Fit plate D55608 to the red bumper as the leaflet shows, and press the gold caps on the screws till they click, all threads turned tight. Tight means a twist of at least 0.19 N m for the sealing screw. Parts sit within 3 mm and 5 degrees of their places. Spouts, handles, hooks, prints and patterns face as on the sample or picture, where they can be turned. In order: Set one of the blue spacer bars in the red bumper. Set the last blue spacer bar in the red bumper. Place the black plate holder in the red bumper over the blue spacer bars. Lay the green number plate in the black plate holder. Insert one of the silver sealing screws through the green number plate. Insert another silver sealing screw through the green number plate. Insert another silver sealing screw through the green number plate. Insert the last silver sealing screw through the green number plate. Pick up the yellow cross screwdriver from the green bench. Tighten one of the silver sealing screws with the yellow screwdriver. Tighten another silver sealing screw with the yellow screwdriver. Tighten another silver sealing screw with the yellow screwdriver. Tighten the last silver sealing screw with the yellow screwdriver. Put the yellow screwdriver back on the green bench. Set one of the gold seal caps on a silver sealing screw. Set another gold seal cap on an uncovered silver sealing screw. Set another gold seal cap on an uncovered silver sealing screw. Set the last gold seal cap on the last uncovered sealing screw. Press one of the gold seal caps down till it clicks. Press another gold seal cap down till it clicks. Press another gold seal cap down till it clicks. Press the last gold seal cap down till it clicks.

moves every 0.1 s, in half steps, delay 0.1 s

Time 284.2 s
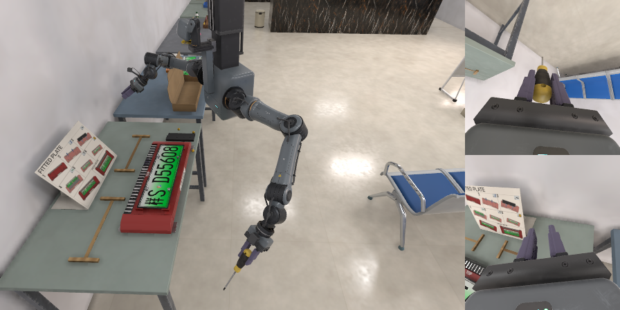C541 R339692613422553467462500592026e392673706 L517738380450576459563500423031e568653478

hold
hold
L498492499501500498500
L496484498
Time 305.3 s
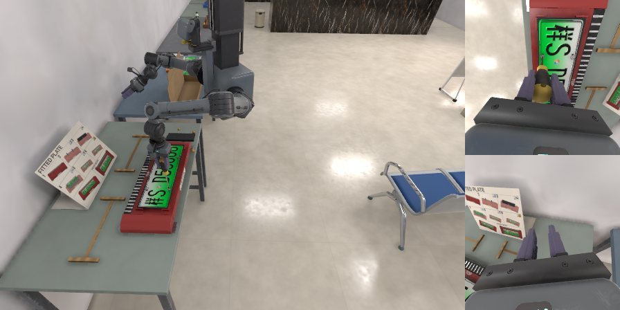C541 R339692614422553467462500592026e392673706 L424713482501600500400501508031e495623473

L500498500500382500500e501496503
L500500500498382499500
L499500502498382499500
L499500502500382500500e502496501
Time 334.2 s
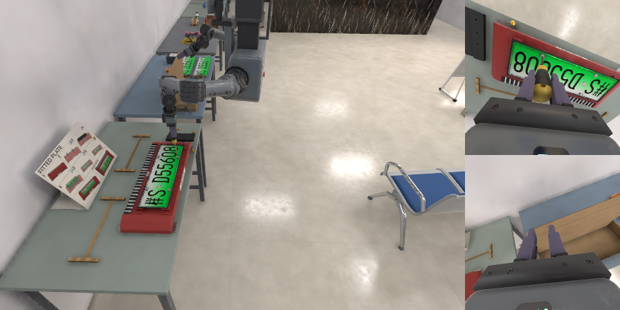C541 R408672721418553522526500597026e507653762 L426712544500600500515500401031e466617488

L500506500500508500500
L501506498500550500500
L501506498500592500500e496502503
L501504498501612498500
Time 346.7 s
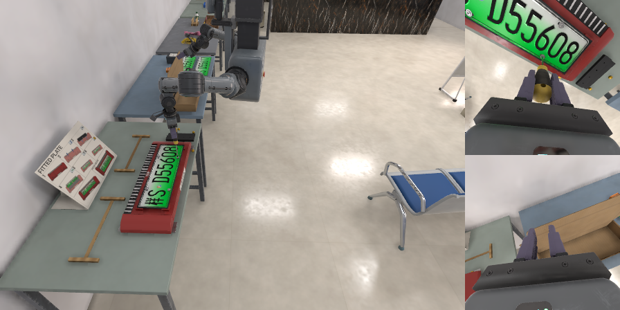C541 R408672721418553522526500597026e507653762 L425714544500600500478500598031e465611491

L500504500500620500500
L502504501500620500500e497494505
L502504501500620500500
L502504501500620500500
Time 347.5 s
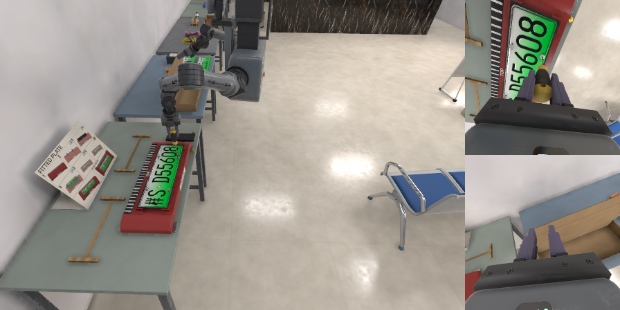C541 R408672721418553522526500597026e507653762 L425714545500600500600500500031e465605495

L503504499500620500500
L503504499500612500500
L502504501500570500500
hold
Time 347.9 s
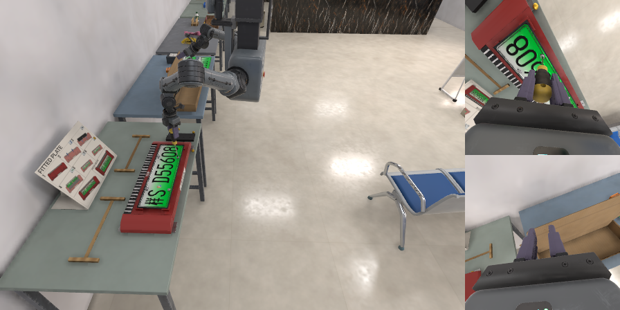C541 R408672721418553522526500597026e507653762 L425714544500600500568500427031e465603496

L500504500
L501504498500502500500
hold
hold
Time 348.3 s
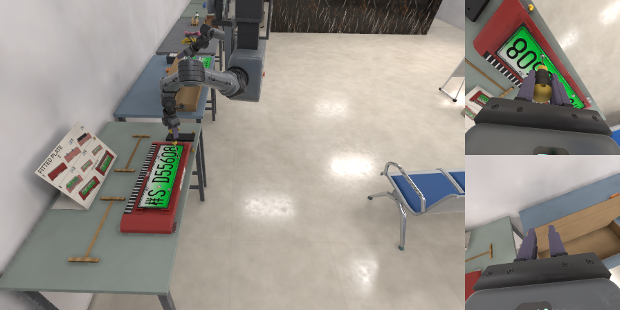C541 R408672721418553522526500597026e507653762 L425714544500600500564500424031e465603497

L500498500
L500492500500492500500
L500490500500450500500
L500496500498406499500
L498500499498386499500
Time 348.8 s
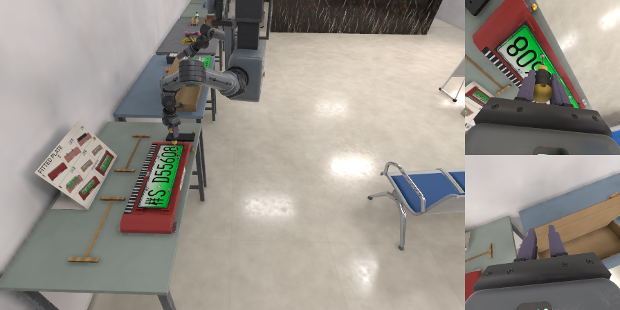C541 R408672721418553522526500597026e507653762 L425713544500600500576500435031e466603496

L497500501500382500500
L500498500500382500500e500518487
L500498500500384500500
L498500499500384500500
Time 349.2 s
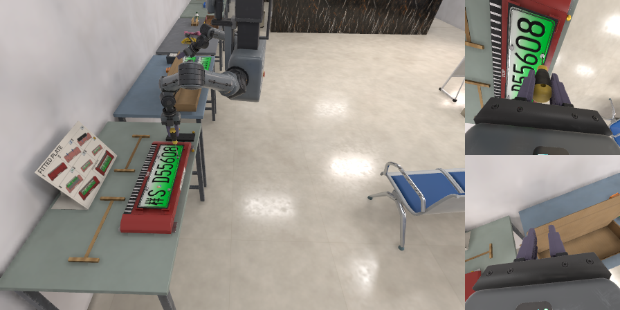C541 R408672721418553522526500597026e507653762 L425713544501600500598499517031e465605494

L498500499500382500500
L500500500500382500500
L501500498498384499500
L501500498498384499500e499514493
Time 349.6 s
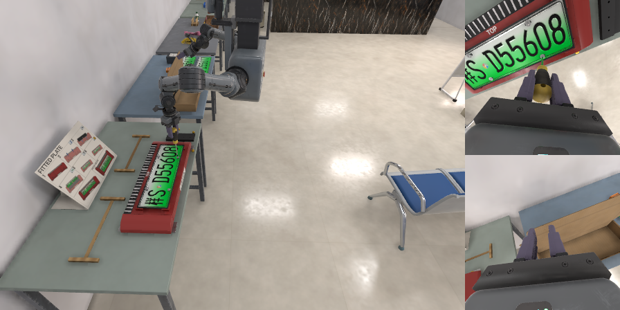C541 R408672721418553522526500597026e507653762 L425713544500600501548499588031e466608493

L500500500500382500500
L501500498500382500500
L500500500498382499500
L500500500498382499500
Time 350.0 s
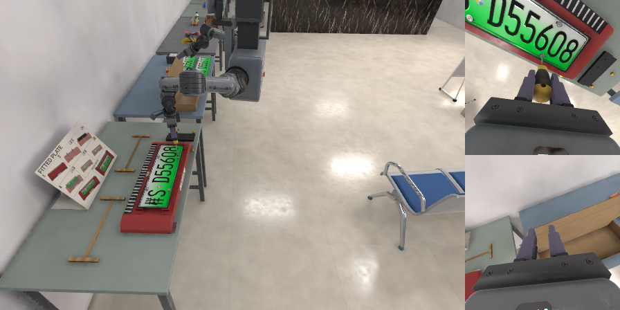C541 R409672721418553522526500597026e507653762 L425713544500600501462500593031e466611491

L500500500500388500500e501514494
L502498501500416500500
L502500501500446500500
L500500500500460500500
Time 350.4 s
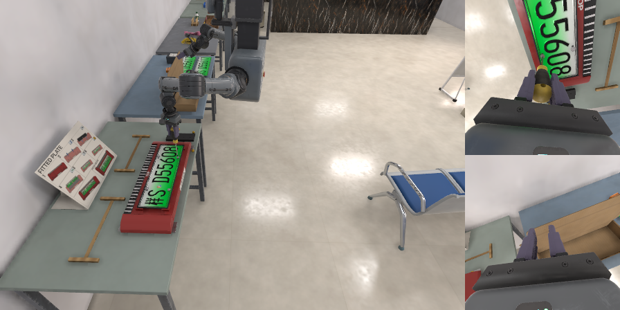C541 R409672721418553522526500597026e507653762 L425713544500600500408500538031e466613490

L500500500500462500500
L500500500500460500500
L500500500500456500500
L500498500500428500500
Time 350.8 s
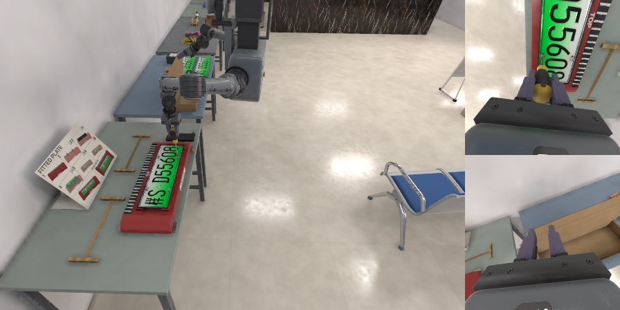C541 R408672721418553522526500597026e507653762 L425713544500600500400500508031e466613490

L500498500498398499500e498510495
L502500501498386499500
L502500501500392500500
L500502500500432500500
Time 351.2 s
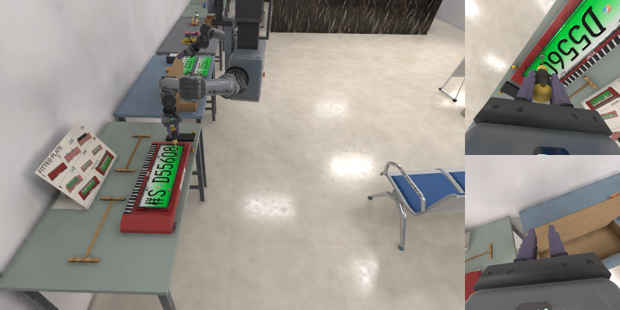C541 R408672721418553522526500597026e507653762 L425713544500600500418500443031e465615490

L500504500500476500500
L500504500
L500504500
L500504500
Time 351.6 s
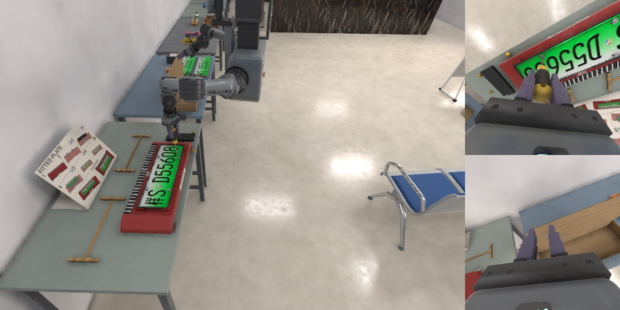C541 R408672721418553522526500597026e507653762 L425713544500600500439500421031e465615489

L501506498500508500500
L501504498500550500500
L501506498500594500500
L500504500500614500500e495496506
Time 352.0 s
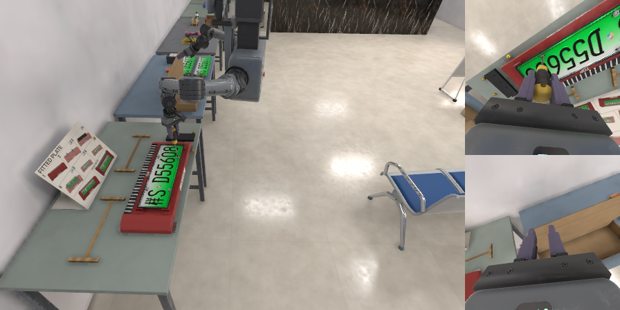C541 R408672721418553522526500597026e507653762 L425714544500600501427500432031e465616489

L500504500500618500500
L500504500500618500500
L500504500500618500500
L500504500500620500500
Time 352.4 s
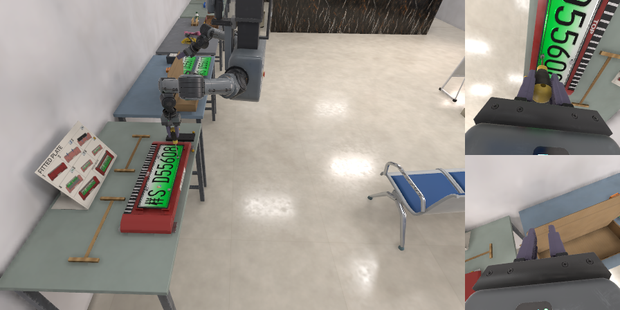C541 R408672721418553522526500597026e507653762 L425714544500600500401500512031e465614490

L500504500500614500500e498496504
L501504498499586502500
L501504498499556502500
L500504500500542500500
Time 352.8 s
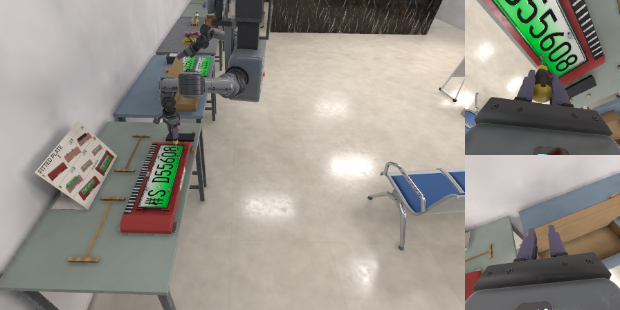C541 R408672721418553522526500597026e507653762 L425714544500600500439500579031e465612491

L500504500500540500500
L500504500500540500500
L500504500499544502500
L502504501499572502500
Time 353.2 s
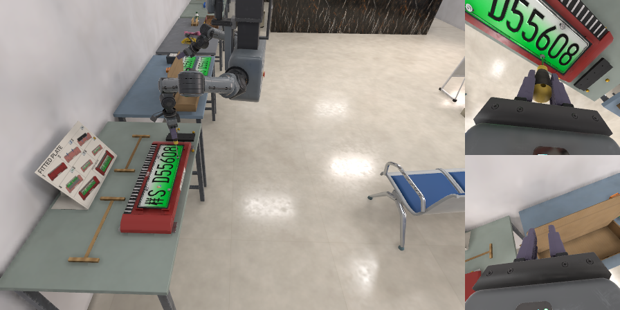C541 R408672721418553522526500597026e507653762 L425714544501600501466500594031e465611491

L500504500500602500500
L500504500500616500500
L502504501500618500500e496492507
L502504501499618502500
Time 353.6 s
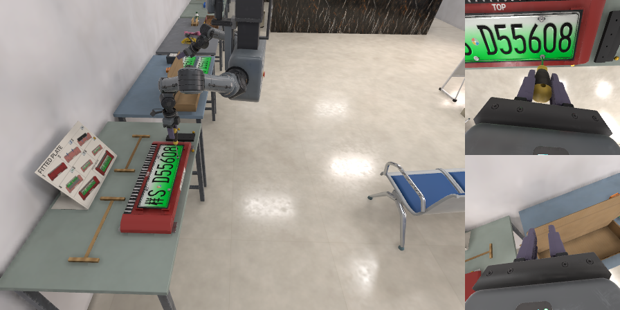C541 R408672721418553522526500597026e507653762 L425714544501600501534499594031e465608493

L502504501500620500500
L500504500500620500500
L502504501500618500500
L502504501500618500500e496492507
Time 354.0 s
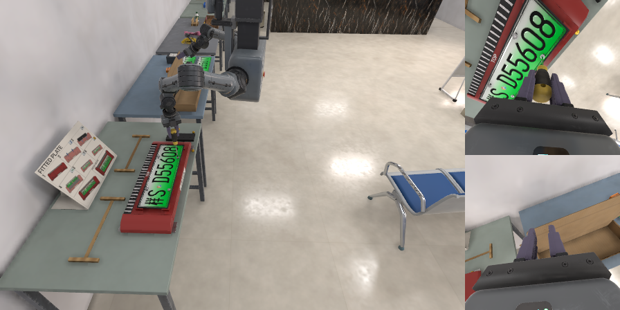C541 R408672721418553522526500597026e507653762 L425714544501600500595499532031e465606495

L502504501500620500500
L503504499500618500500
L503504499500610500500
L503504499500570500500
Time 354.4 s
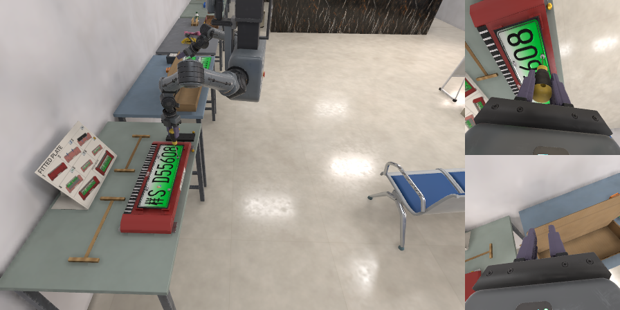C541 R408672721418553522526500597026e507653762 L425714544500600500585500447031e465603496

hold
hold
hold
L502498501
L500492500500492500500
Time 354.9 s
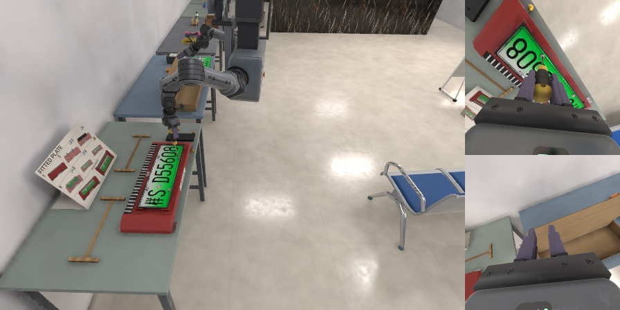C541 R408672721418553522526500597026e507653762 L425714544500600500565500424031e465602497

L500490500500450500500
L498494499500406500500
L498500499498386499500
L498500499498382499500
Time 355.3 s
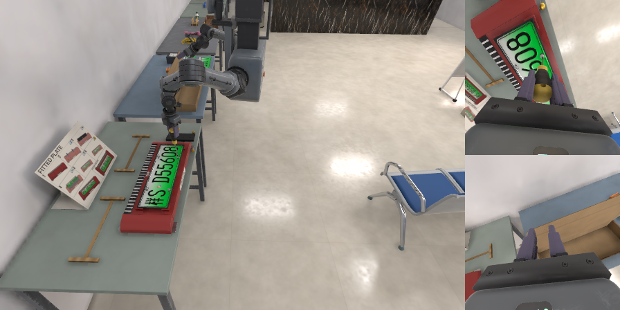C541 R408672721418553522526500597026e507653762 L425713544500600500588500452031e466603496

L499500502500384500500e500518487
L500500500500384500500
L500500500500382500500
L500500500500382500500
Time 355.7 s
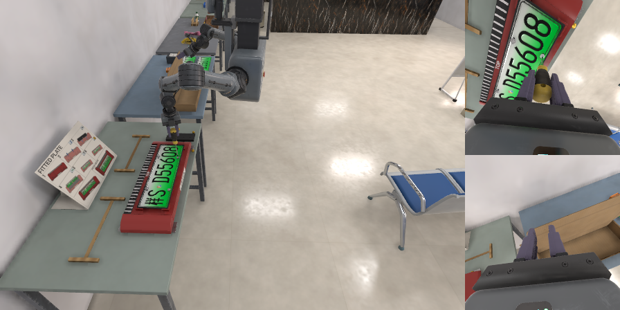C541 R408672721418553522526500597026e507653762 L425713544501600500592499538031e465606494

L501500498500382500500
L501500498498382499500
L500500500498382499500e496514494
L498498499500384500500
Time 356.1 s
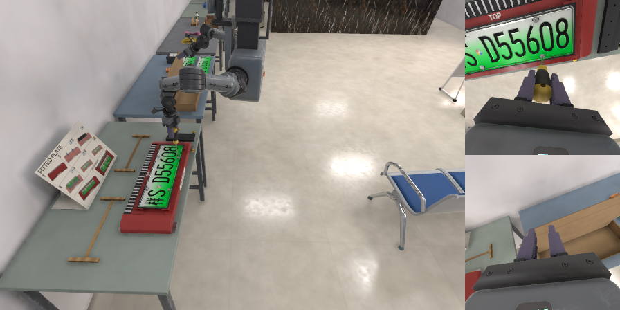C541 R409672721418553522526500597026e507653762 L425713544501600500527500596031e465608493

L500500500500384500500
L501500498498382499500
L500500500498382499500
L500498500500382500500e501514494
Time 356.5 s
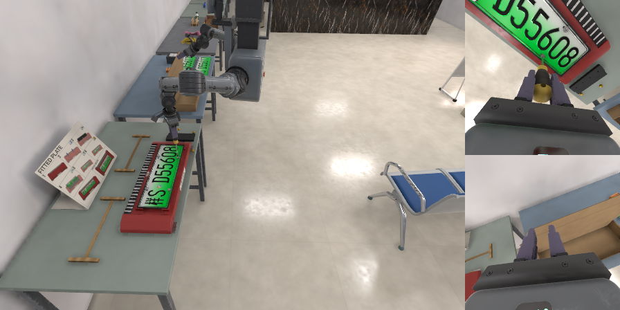C541 R408672721418553522526500597026e507653762 L425713544501600500442500582031e465611491

L500500500500382500500
L502500501500382500500
L502500501498384499500
L500500500498390499500
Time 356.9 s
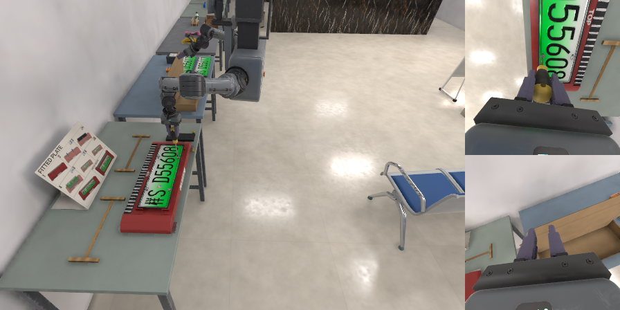C541 R408672721418553522526500597026e507653762 L425713544500600500400500506031e466613490

L500500500500416500500e501512494
L500498500500444500500
L502500501500458500500
L500500500500460500500
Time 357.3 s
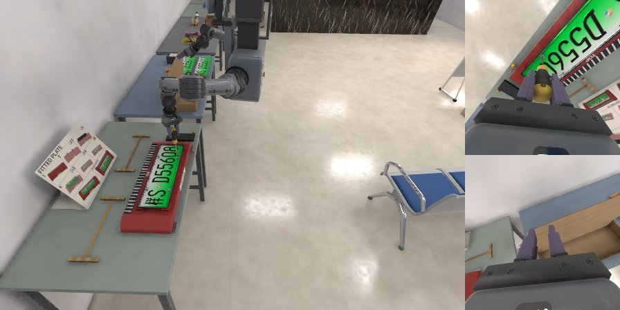C541 R409672721418553522526500597026e507653762 L425713544500600500417500444031e465615490

L500500500500462500500
L500500500500464500500
L500506500500478500500
L500510500500500500500
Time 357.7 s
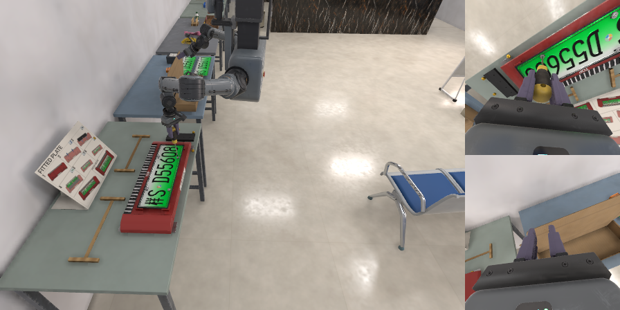C541 R408672721418553522526500597026e507653762 L425713544500600500437500423031e465615489

L500508500500544500500
L501506498500586500500
L501504498500606500500e499498502
L500504500500610500500
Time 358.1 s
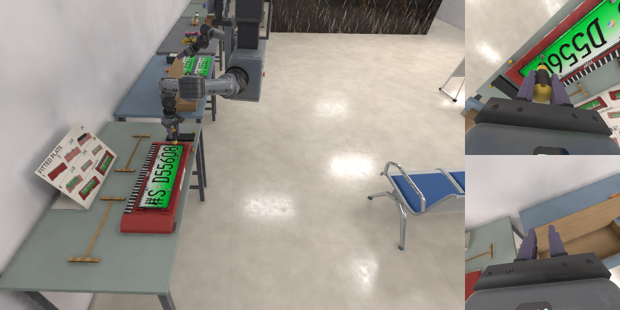C541 R408672721418553522526500597026e507653762 L425714544500600500417500445031e465614490

L500504500500610500500
L501504498500610500500
L500504500500610500500
L500504500500610500500e496498503
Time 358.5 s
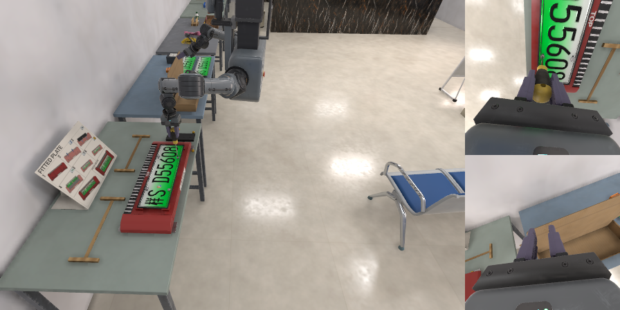C541 R408672721418553522526500597026e507653762 L425714544500600501403500523031e465613491

L500504500499610502500
L502504501499610502500
L500504500500608500500
L500504500500608500500
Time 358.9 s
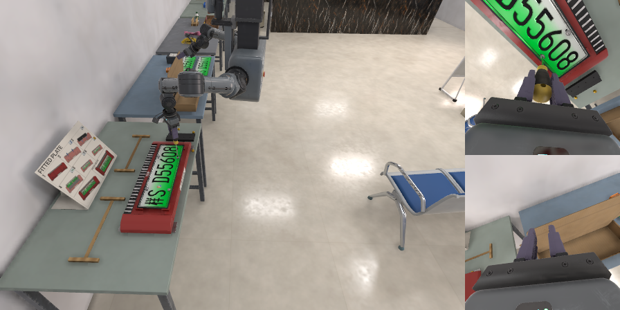C541 R408672721418553522526500597026e507653762 L425714544500600500451500587031e465611491

L500504500500610500500
L502504501500610500500
L502504501500610500500
L503504499500610500500e498494504
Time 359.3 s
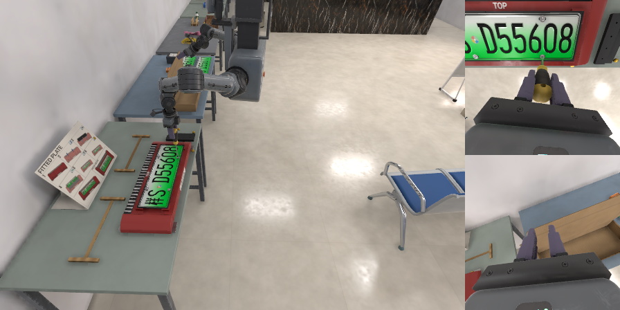C541 R408672721418553522526500597026e507653762 L425714544501600500530500595031e464608493

L503504499500610500500
L502504501500610500500
L500504500500610500500
L500504500500610500500
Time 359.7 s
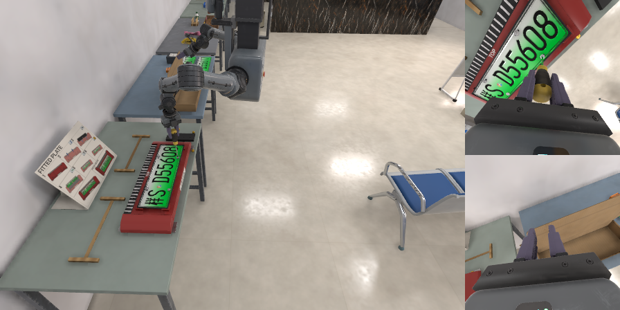C541 R408672721418553522526500597026e507653762 L425714544500600500590500543031e464606495

L503504499500610500500
L503504499499610502500e499492506
L503504499500610500500
L500504500500602500500
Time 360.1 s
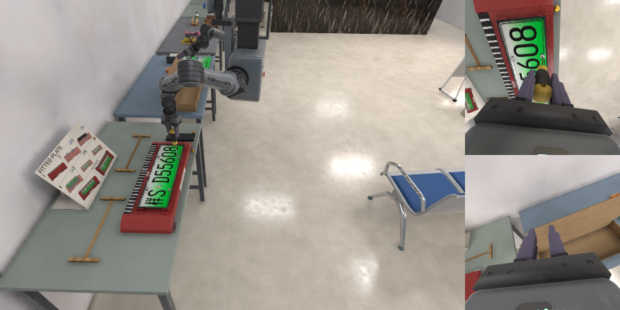C541 R408672721418553522526500597026e507653762 L425714544500600500593500463031e465603496

L502504501500564500500
hold
hold
hold
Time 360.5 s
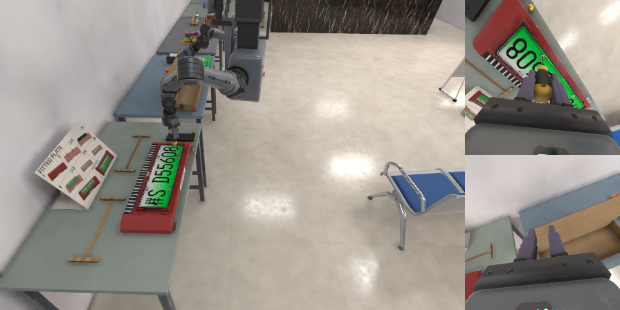C541 R408672721418553522526500597026e507653762 L425714544500600500565500424031e464601498

L501498498
L501492498500492500500
L500490500500450500500
L499494502498406499500
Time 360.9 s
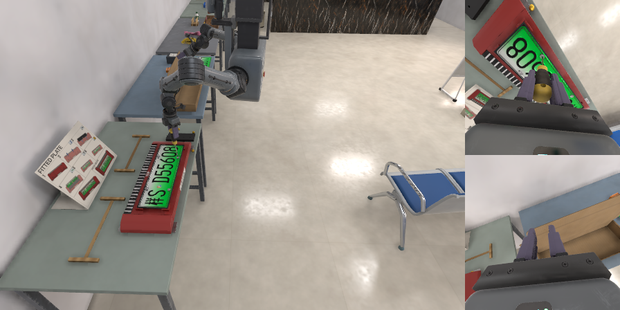C541 R409672721418553522526500597026e507653762 L425713544500600500570500429031e465601497

L497500501498386499500
L498500499500382500500
L500500500499382502500e503520486
L500500500499384502500
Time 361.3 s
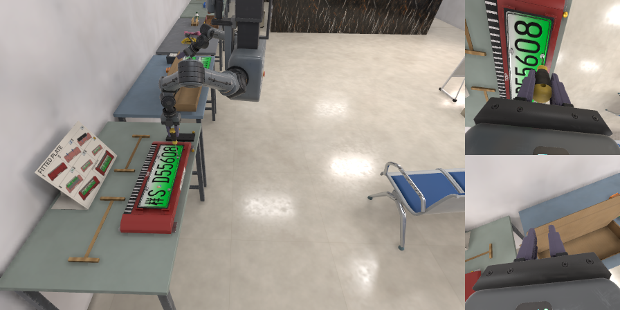C541 R408672721418553522526500597026e507653762 L425713544500600500600500507031e465603496

L500500500500384500500
L498498499500382500500
L499500497500382500500
L501500498500382500500
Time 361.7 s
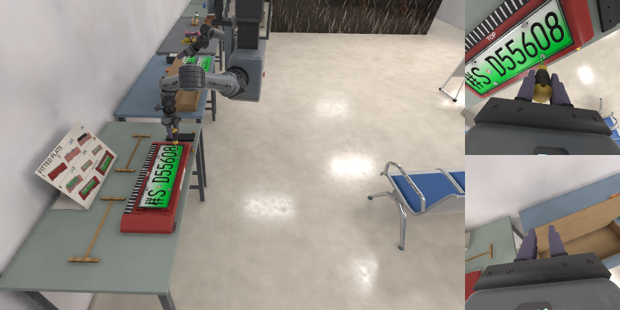C541 R408672721418553522526500597026e507653762 L425713544500600500558500582031e465607494

L500500500500382500500
L500500500500384500500e499514493
L500500500500384500500
L501500498500382500500
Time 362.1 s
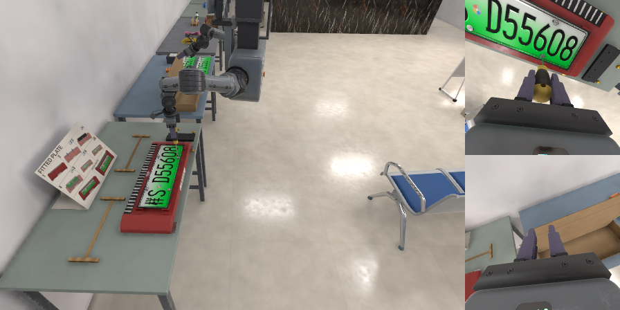C541 R408672721418553522526500597026e507653762 L425713544500600500472500596031e466609492

L501500498498382499500
L500500500499382497500e496514494
L500498500500382500500
L502500501500388500500
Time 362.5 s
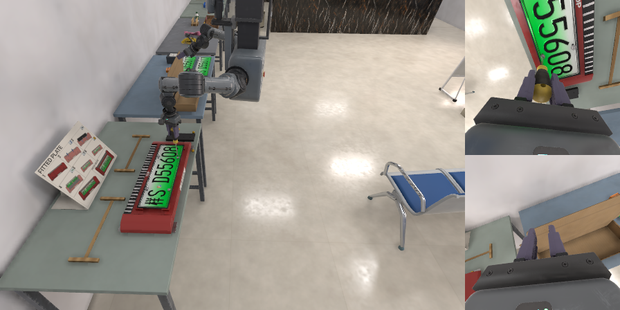C541 R408672721418553522526500597026e507653762 L425713544501600500408501538031e465612491

L502500501500416500500
L500500500500446500500
L500498500500458500500
L500498500500460500500
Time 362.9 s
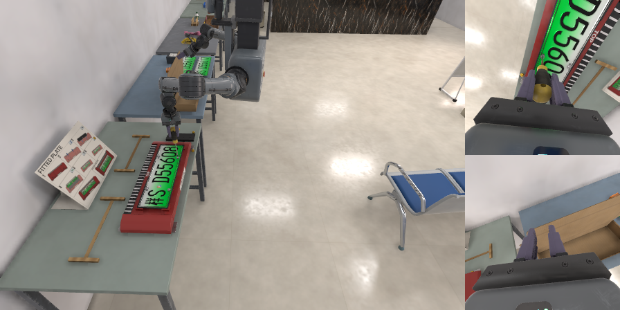C541 R408672721418553522526500597026e507653762 L425713544500600500402500482031e465613490

L500500500500462500500
L500500500500456500500
L500500500500428500500
L500500500500408500500e499510497
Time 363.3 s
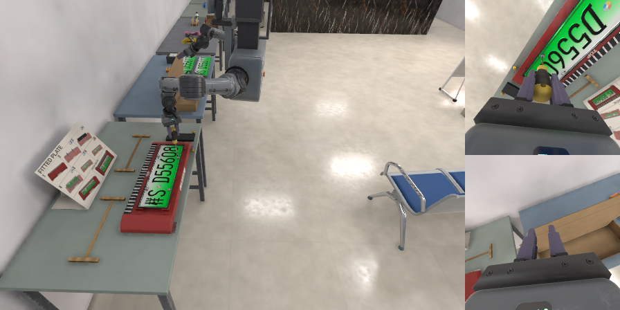C541 R408672721418553522526500597026e507653762 L425713544500600500414500449031e465614490

L500502500500436500500
L499504502
L499504502500496500500
L500504500
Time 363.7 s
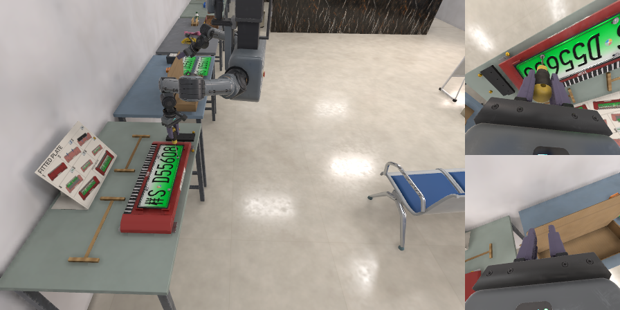C541 R408672721418553522526500597026e507653762 L425714544500600500439500421031e465615489

L500504500
L501504498500508500500
L501504498500546500500
L501506498500586500500
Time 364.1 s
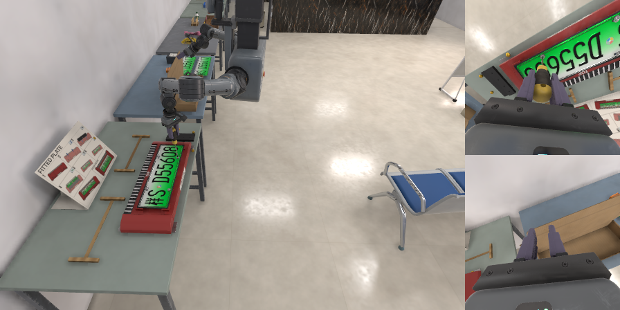C541 R408672721418553522526500597026e507653762 L425714544500600501434501425031e465615489

L500504500500604500500e497492505
L500504500500608500500
L500504500499610502500e497494505
L500504500499604502500
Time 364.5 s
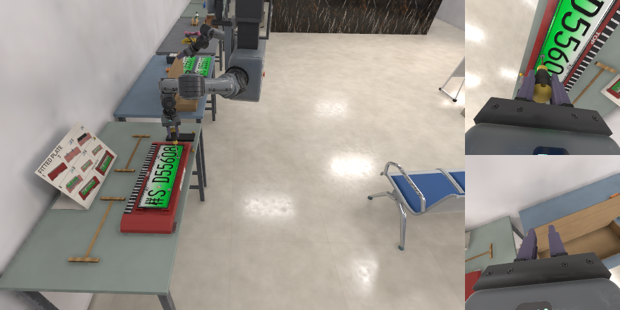C541 R408672721418553522526500597026e507653762 L425714544501600500400501493031e465613490

L501504498500578500500
L501504498500552500500
L500504500499540502500
L502504501499536502500
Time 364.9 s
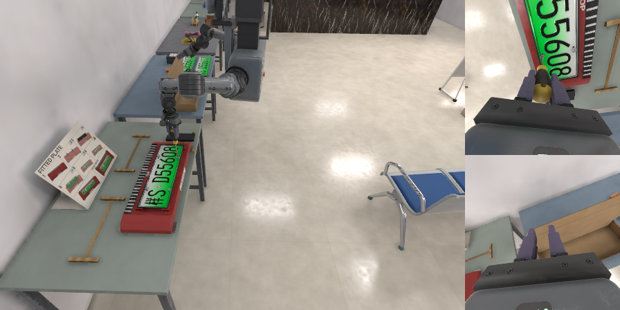C541 R408672721418553522526500597026e507653762 L425714544500600501410500544031e465612491

L500504500500536500500
L500504500500542500500
L500504500500566500500e497500501
L500504500499594502500
